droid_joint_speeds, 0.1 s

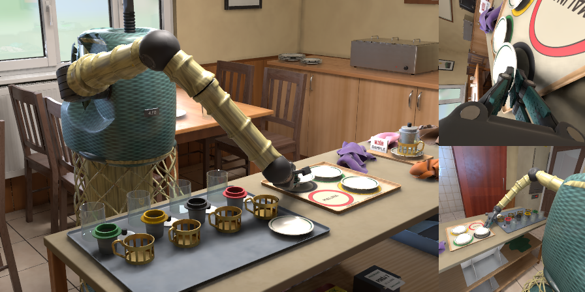R joints 111 -6 33 83 39 -55 -42, 648 285 42, -50 72 -47, 27 -39 -88, 5. Torso joints 619. Base. Camera 1912 -858 669, -79 54 -29, 56 83 -1

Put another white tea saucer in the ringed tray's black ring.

[-0.06, -0.01, -0.01, -0.05, -0.02, 0.00, -0.01, 1.00, 0.000, 0.000, 0.000, 0.00]
